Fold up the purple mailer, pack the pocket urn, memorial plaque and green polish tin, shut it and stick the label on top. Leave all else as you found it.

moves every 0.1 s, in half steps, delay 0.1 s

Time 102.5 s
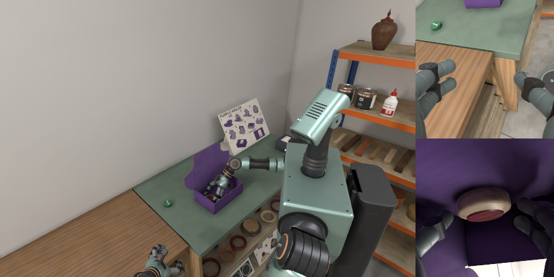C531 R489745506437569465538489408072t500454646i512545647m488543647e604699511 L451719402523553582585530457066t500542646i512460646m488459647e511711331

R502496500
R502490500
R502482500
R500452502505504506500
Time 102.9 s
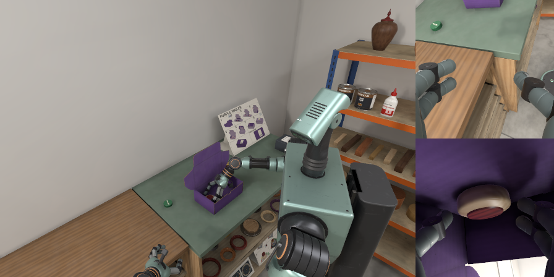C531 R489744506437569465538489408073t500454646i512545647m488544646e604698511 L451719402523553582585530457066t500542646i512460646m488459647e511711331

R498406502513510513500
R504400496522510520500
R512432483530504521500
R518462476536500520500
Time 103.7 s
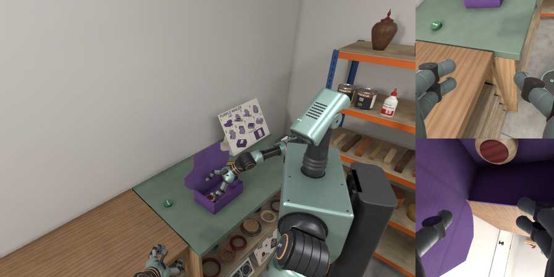C531 R493723503421561497531535412073t500454646i512545647m488545646e614673526 L451719402523553582585530457066t500542646i512460646m488459647e511711331

R528488533543518507500
R536480552547530507500
R542472568549538507500
R553466581539550504500
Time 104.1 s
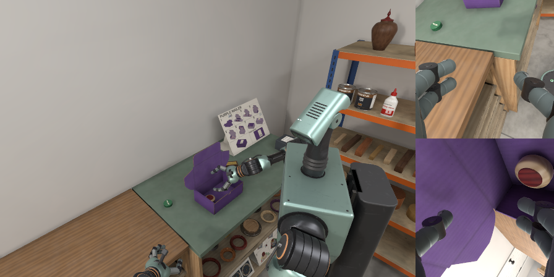C531 R499720513420552529514564425073t500454646i512545647m488545646e620676522 L451719402523553582585530457066t500542646i512460646m488459647e511711331

R564464594528564501500
R571474595510572495500
R577488594491576491500
R577504582478574486500
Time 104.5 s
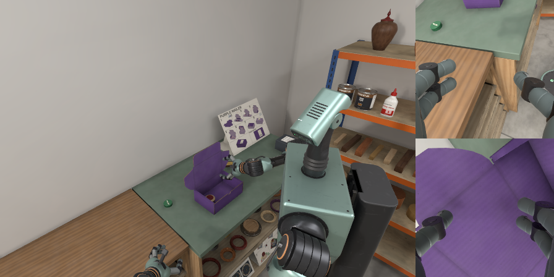C531 R513714533445547569483574435073t500454646i512545647m488545646e621682517 L452719402523553582585530457066t500542646i512460646m488459647e511711331

R576514572472572481500
R575516562468572479500
R573514557464572482500
R564512549464572488500
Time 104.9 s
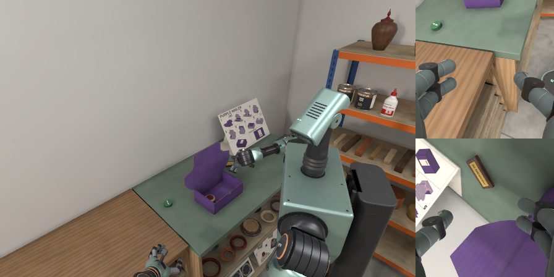C531 R530718548491567574457564436073t500454646i512545647m488545646e612673527 L451719402523553582585530457066t500542646i512460646m488459647e511711331

R558510548465572494500
R547512543466570502500
R537512542469572507500
R524514538471572513500
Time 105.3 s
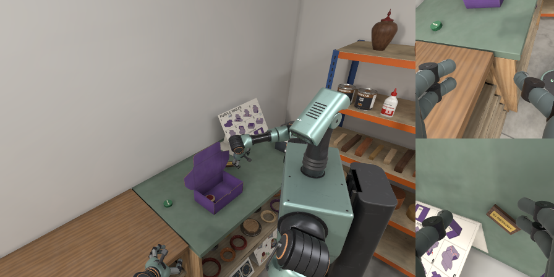C531 R541721558526583549428550453073t500454646i512545647m488545646e606662533 L451719402523553582585530457066t500542646i512460646m488459647e511711331

R514516537474570519500
R508516535478570522500
R504516534482572524500
R498516534485572526500
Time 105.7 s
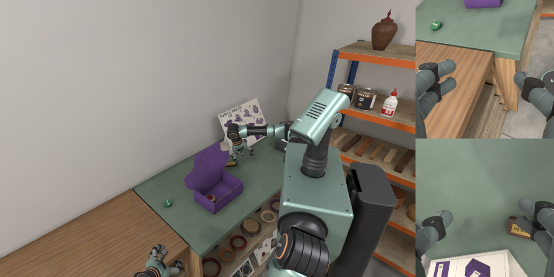C531 R544725566531594516406532491073t500454646i512545647m488545646e603663534 L451719402522553582585530457066t500542646i512460646m488459647e511711331

R494516533487572526500
R489512529490574523500
R487508526494576519500
R484500520499574512500
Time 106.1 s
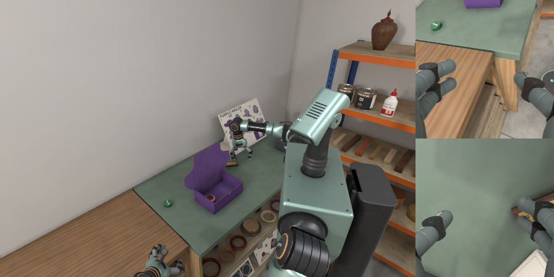C531 R541729572515599493411517542073t500454646i512545647m488545646e600665534 L452719402522553582585530457066t500542646i512460646m488459647e511711331

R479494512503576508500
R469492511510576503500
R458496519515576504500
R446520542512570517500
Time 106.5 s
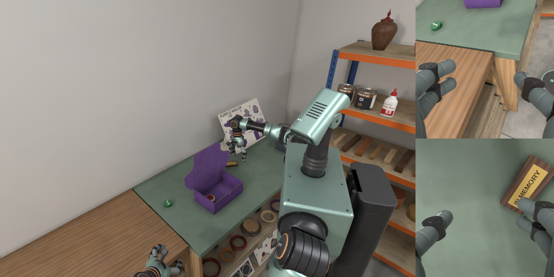C531 R535729576505599491446510584073t500454646i512545647m488545646e597668533 L452719402522553582585530457066t500542646i512460646m488459647e511711331

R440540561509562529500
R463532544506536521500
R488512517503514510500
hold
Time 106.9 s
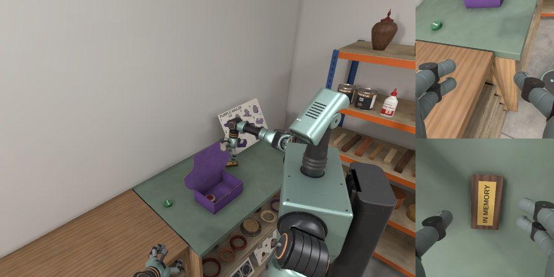C531 R525735586489599497480501598073t500454646i512545647m488545646e588676531 L451719402523553582585530457066t500542646i512460646m488459647e511711331

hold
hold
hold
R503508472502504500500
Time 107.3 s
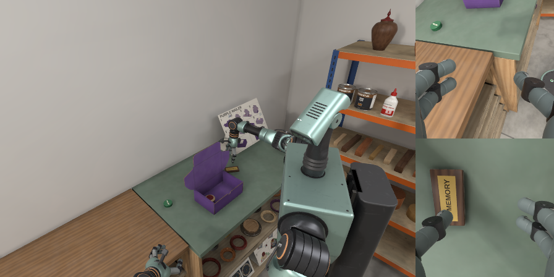C531 R525735586488599497480500598073t500454646i512545647m488545646e589676531 L452719402522553582585530457066t500542646i512460646m488459647e511711331

R506516443502508500500
R508518429500510500500
R507516433498510500500
R503510455
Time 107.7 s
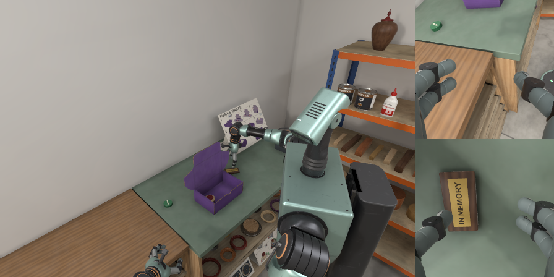C531 R526739575488599499486500599073t500454646i512545647m488545646e597673531 L452719402523553582585530457066t500542646i512460646m488459647e511711331

hold
R502498498
hold
hold
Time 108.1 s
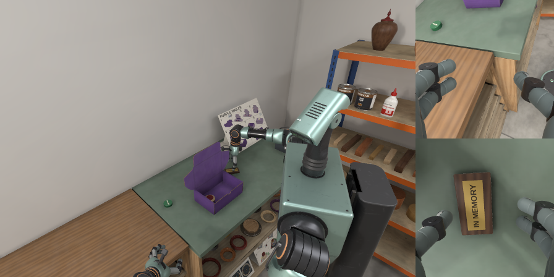C531 R526740572489599498487500599073t500454646i512545647m488545646e600671532 L451719402523553582585529457066t500542646i512460646m488459647e511711331

R502496498
hold
R501504490t500505500i500495500m500495500
R504514477
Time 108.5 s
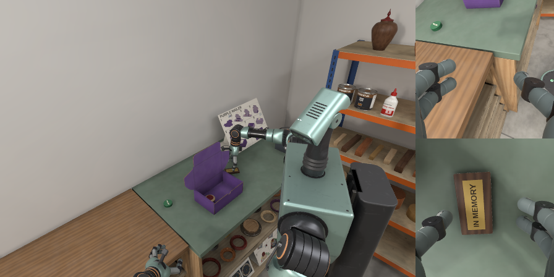C531 R526740572488599498487500599073t500454646i512545647m488545646e600671532 L452719402523553582585530457066t500542646i512460646m488459647e511711331

R503520474500498502500t500505500m500495500
R502522484t500505500i500495500m500495500
R501518492500498500500t500505500i500495500m500495500
R502510498t500505500i500495500m500495500
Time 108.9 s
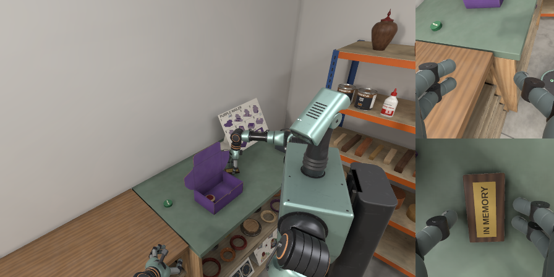C531 R526745568488599498486500599061t500461646i512539647m488538647e602673531 L452719402523553582585530457066t500542646i512460646m488459647e511711331

R502504498t500505500i500495500m500495500
R502502498t500505500i500495500m500495500
R502502498t500505500i500495500m500495500
R502504498t500505500i500494500m500495500
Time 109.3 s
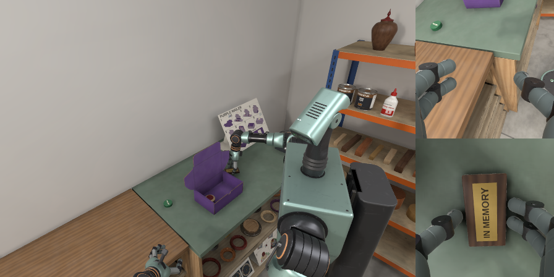C531 R526746568488599498486500599050t500466646i512533647m488533647e601675530 L451719402523553582585530457066t500542646i512460646m488459647e511711331

Rt500505500i500494500m500495500
Rt500501500i500499500m500495500
Rt500503499i500497499m500499500
Rt500508498i500493498m500495499
Rt500513496i500490497m500492498
Rt500515496i500489497m500490498
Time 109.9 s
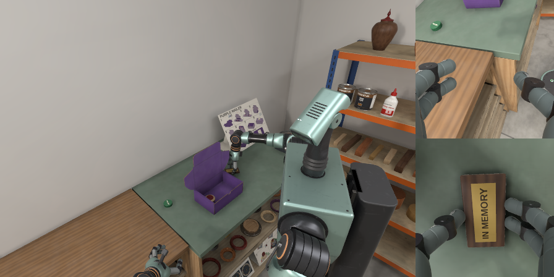C531 R526747568488599498486500599044t500469645i512530647m488530646e601676529 L452719402523553582585530457066t500542646i512460646m488459647e511711331

hold
Rt500513497i500489498
R504496498m500490498
R504494498
R502488498
R502478496
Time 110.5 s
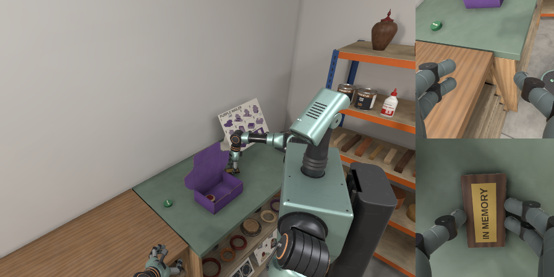C531 R526747568488599498486500599043t500470645i512530647m488530646e601675530 L451719402523553582585530457066t500542646i512460646m488459647e511711331

R502468496
R502458498
R502462498
hold
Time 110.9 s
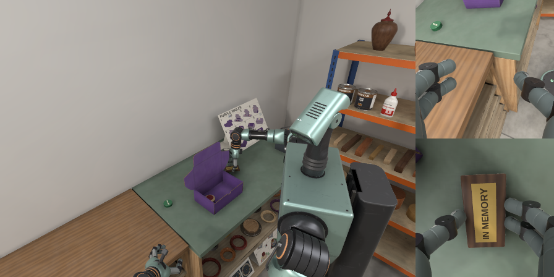C531 R526741568488599498486500599043t500470645i512530647m488530646e602669532 L452719402523553582585530457066t500542646i512460646m488459647e511711331

R502494498
hold
hold
R534476498489500489500
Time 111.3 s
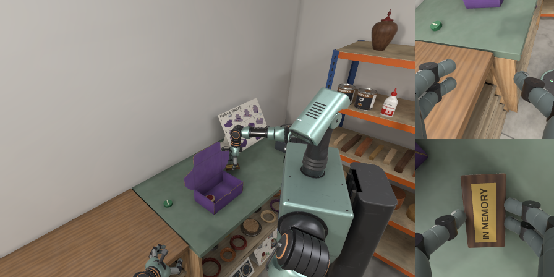C531 R526739568488599498486500599043t500470645i512530647m488530646e603667533 L451719402523553582585530457066t500542646i512460646m488459647e511711331

R564462499477498476500
R579476506481480470500
R581496507489458471500
R568500499493446475500
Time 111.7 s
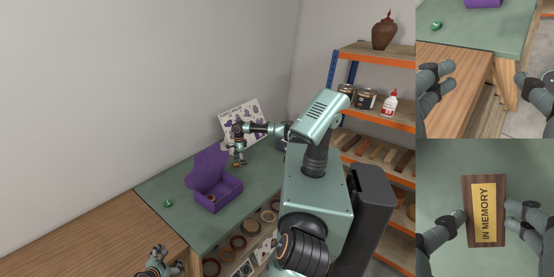C531 R539734569506599486477515596043t500470645i512530647m488530646e602664534 L452719402523553582585530457066t500542646i512460646m488459647e511711331

R547492489496442478500
R530482477498442480500
R517472470498442484500
R504466461498442486500
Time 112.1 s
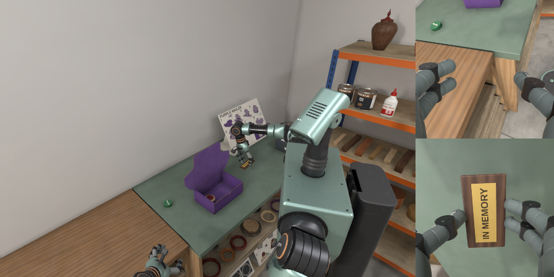C531 R549732566527596490442524578043t500470645i512530647m488530646e602665534 L452719402523553582585530457066t500542646i512460646m488459647e511711331

R495464454501442488500
R482460442501440492500
R470458431500444498500
R457462420499458508500
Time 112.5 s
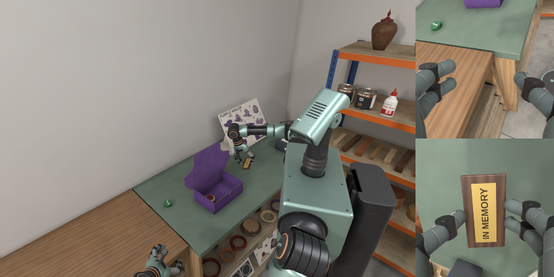C531 R546725556535594505416529546043t500470645i512530647m488530646e603663534 L452719402523553582585530457066t500542646i512460646m488459647e511711331

R447472415496474517500
R439484418490490523500
R435494423487504528500
R430500425481512530500
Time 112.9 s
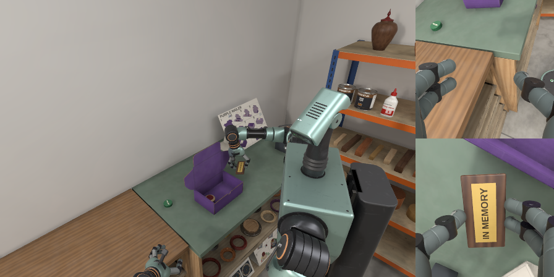C531 R533720539521598506407518530043t500470645i512530647m488530646e601668533 L452719402523553582585530457066t500542646i512460646m488459647e511711331

R428508431479516530500
R427520438479516530500
R431532443481510526500
R451552459492492515500
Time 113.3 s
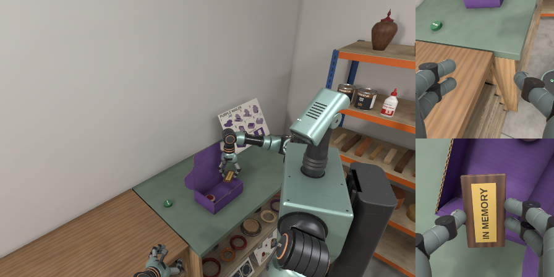C531 R516724524499599490408503539043t500470645i512530647m488530646e596681528 L451719402523553582585530457066t500542646i512460646m488459647e511711331

R473570475500476504500
R489572487502480500500
R499562494502492500500
R504554500
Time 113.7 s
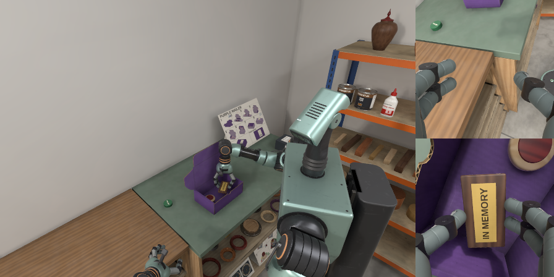C531 R510738519497599488404500528043t500470645i512530647m488530646e589698515 L451719402523553582585530457066t500542646i512460646m488459647e511711331

R504544500
R504526498
hold
R502498500
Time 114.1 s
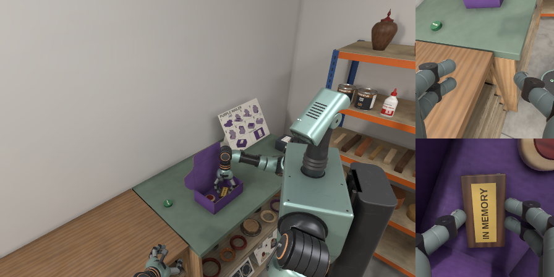C531 R511746519496599488404500528043t500470645i512530647m488530646e590702511 L452719402523553582585530457066t500542646i512460646m488459647e511711331

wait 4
R502500500
hold
hold
Rt500510498i500492499m500492499
Rt500503500i500497500m500497500
Rt500499500i500501500m500501500
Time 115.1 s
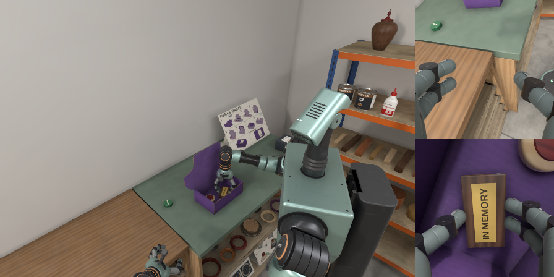C531 R511746520496599488404500528045t500469646i512531647m488530646e590702511 L451719402523553582585530457066t500542646i512460646m488459647e511711331

Rt500498500i500502500m500502500
Rt500497500i500503500m500504500
Rt500496500i500504500m500505500
Rt500488500i500511500m500514500
Rt500488500i500512500m500517500
Rm500518500
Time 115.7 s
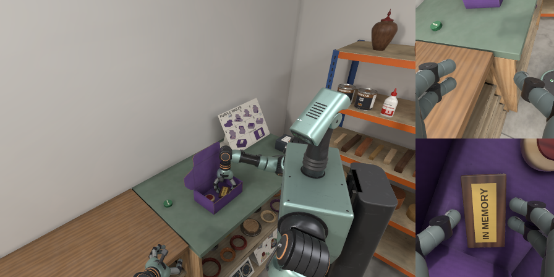C531 R511746520496599488404500528060t500460646i512538647m488537646e590702511 L452719402523553582585530457066t500542646i512460646m488459647e511711331

Rm500514500
hold
hold
Rm500501500
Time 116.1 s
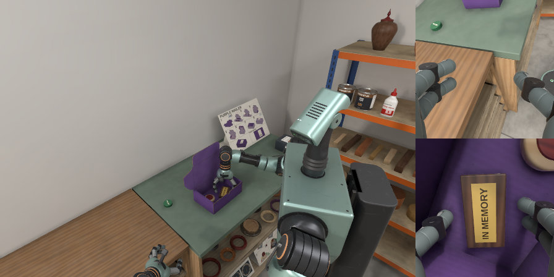C531 R511746520496599489404500528077t500454645i512545647m488552646e590702511 L451719402523553582585530457066t500542646i512460646m488459647e511711331

Rm500499500
R500494498m500497500
R502486498m500496501
R500472496m500494501
R486440485505494506500m500495500
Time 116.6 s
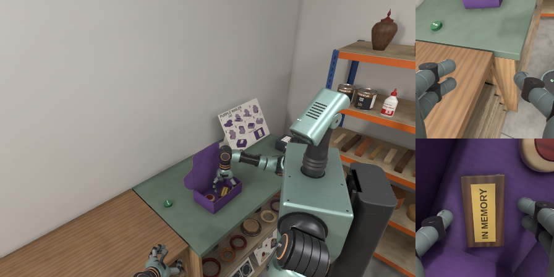C531 R511745519496599488404500528076t500454645i512545647m488551646e590701511 L451719402523553582585530457066t500542646i512460646m488459647e511711331

R468412467508486515500m500496500
R442418444513474525500
R416442431518462532500
R400462428524448534500
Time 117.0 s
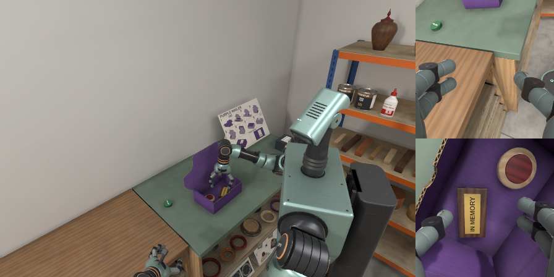C531 R503731513487599493402489517074t500454646i512545647m488546647e584702511 L452719402522553582585530457066t500542646i512460646m488459647e511711331

R398472435529438529500
R411472443535436522500
R420470446538434518500
R425478444534432516500
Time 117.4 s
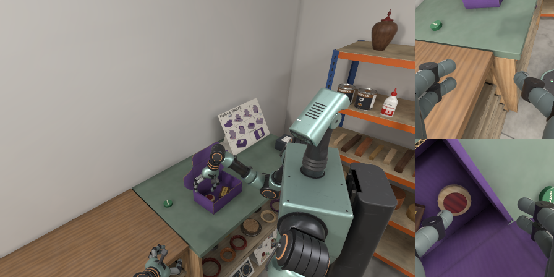C531 R481724500467594503409469471074t500454646i512545647m488545647e565714485 L451719402523553582585530457066t500542646i512460646m488459647e511711331

R425494438528428513500
R418516430515428512500
R412532429503432510500
R407544442496448498500
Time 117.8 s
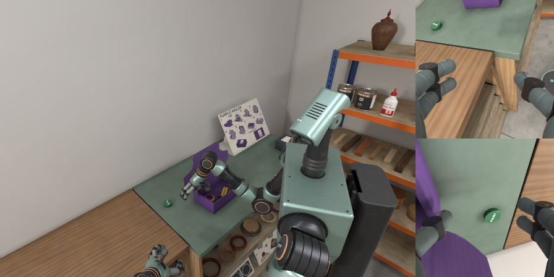C531 R464722486456590500440471425074t500454646i512545647m488545647e552714465 L451719401522553582585530457066t500542646i512460646m488459647e511711331

R407548462497468486500
R421538498504486479500
R438522539511500475500
R450514562517510472500
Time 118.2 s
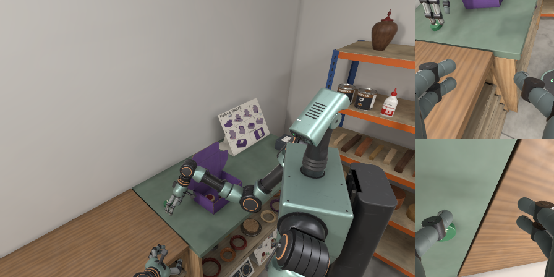C531 R444732478465593489461474412074t500454646i512545647m488545647e536705463 L451719402522553582585530457066t500542646i512460646m488459647e511711331

R461508569518510476500
R472502573514508480500
R480500579512506483500
R485498568511504487500
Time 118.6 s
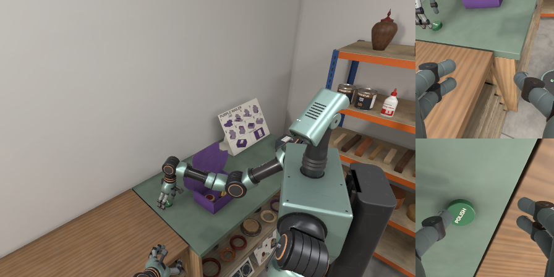C531 R435735492483599501452493412074t500454646i512545647m488545647e522690471 L451719402522553582585530457066t500542646i512460646m488459647e511711331

R496498537
hold
hold
hold
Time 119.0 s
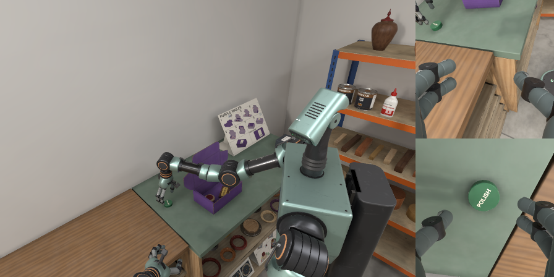C531 R433735501489599506451500413074t500454646i512545647m488545647e517681476 L451719402523553582585530457066t500542646i512460646m488459647e511711331

hold
R500526504t500502500i500498500m500498500
R497552506t500505500i500495500m500495500
R499550506
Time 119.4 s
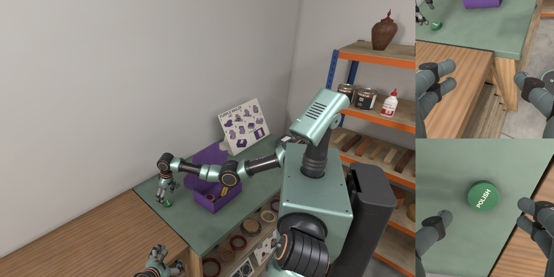C531 R433737501489599506451500413073t500454645i512545647m488545647e517681476 L451719401523553582585530457066t500542646i512460646m488459647e511711331

R502534502500500500500t500505500i500495500m500495500
R504518500t500505500i500495500m500495500
R504506500t500505500i500495500m500495500
R504500500t500505500i500495500m500495500
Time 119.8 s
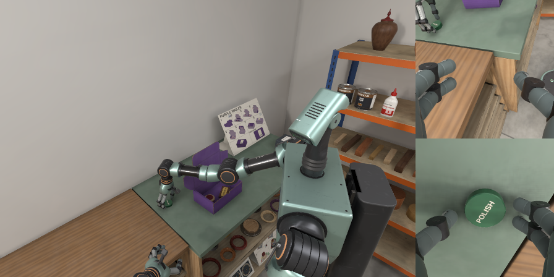C531 R432746502490599506451500413062t500460646i512539647m488539647e515678477 L451719402523553582585530457066t500542646i512460646m488459647e511711331

R504502500t500505500i500495500m500495500
R504504500t500505500i500495500m500495500
R504504500t500505500i500495500m500495500
Rt500505500i500495500m500495500
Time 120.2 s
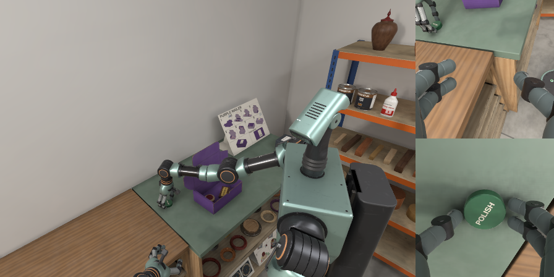C531 R432747502489599506451500413050t500466646i512533647m488534647e515677477 L451719402523553582585530457066t500542646i512460646m488459647e511711331

Rt500505500i500495500m500495500
Rt500505500i500495500m500495500
Rt500499500i500499500m500495500
Rt500503499i500497499m500498499
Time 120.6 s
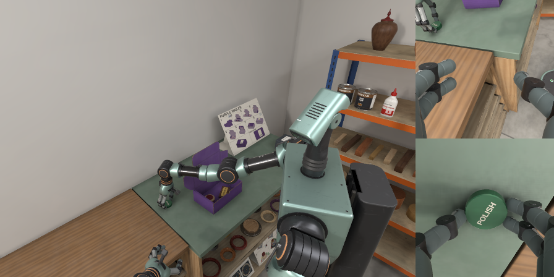C531 R432747502489599505451499413042t500470646i512532647m488528647e515677478 L451719401523553582585530457066t500542646i512460646m488459647e511711331

Rt500508498i500493499m500495499
R506500501t500514496i500490498m500492498
R506498501t500515496i500489498m500490498
R506496501
R504490500i500488498
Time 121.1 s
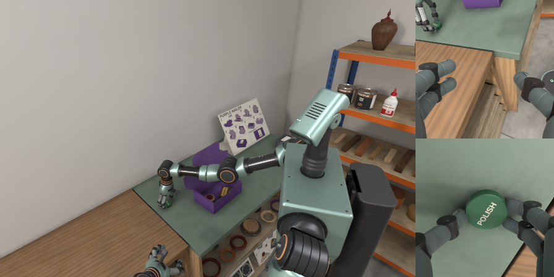C531 R432747502489599506451499413040t500472645i512531647m488528647e515677478 L451719402523553582585530457066t500542646i512460646m488459647e511711331

R504482500m500489497
R504472498
R504464498
R504458500
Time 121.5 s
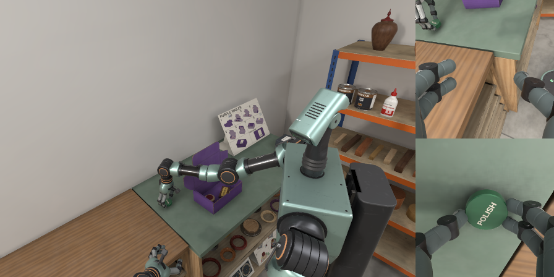C531 R432744502489599506451500413040t500472645i512531647m488527647e516679477 L451719402523553582585530457066t500542646i512460646m488459647e511711331

R504470500
hold
hold
hold
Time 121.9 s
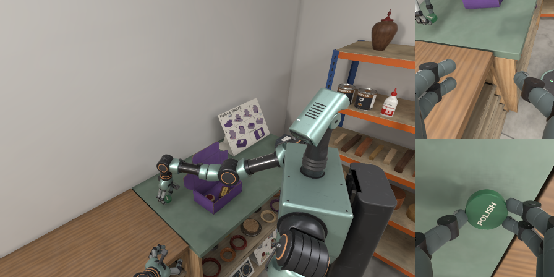C531 R432738502489599506451500413040t500472645i512531647m488527646e516679477 L451719402523553582585530457066t500542646i512460646m488459647e511711331

R522494461499502490500
R540490423498504482500
R550488408496506480500
R555484418494508485500
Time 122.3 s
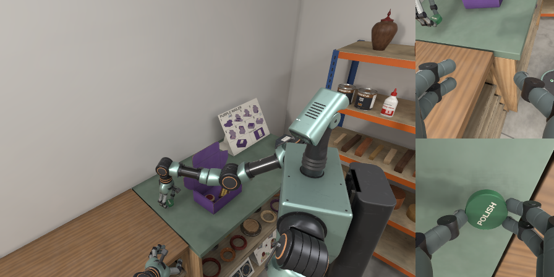C531 R438737491498600505449503414040t500472645i512531647m488527646e517682472 L451719402523553582585530457066t500542646i512460646m488459647e511711331

R558484443493510495500
R561486465492512505500
R561484483493514513500
R561476505496510523500
